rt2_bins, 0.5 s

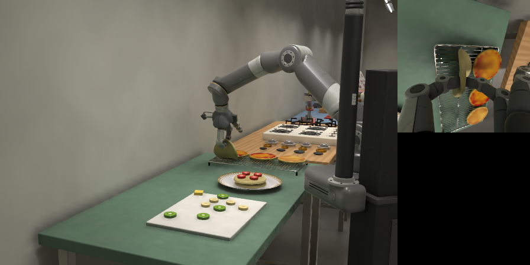R 730 237 97, 26 -22 -94, 71 -61 34, 4, tips 0 -17 158, 30 118 163, 0 10 160, -30 120 161. Base. Camera -1219 970 510, 94 -29 -17, -29 -96 1

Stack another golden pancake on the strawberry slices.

0 145 113 183 128 128 128 252 128 128 128 128 129 128 128 128 128 128 129 127 128 128 128
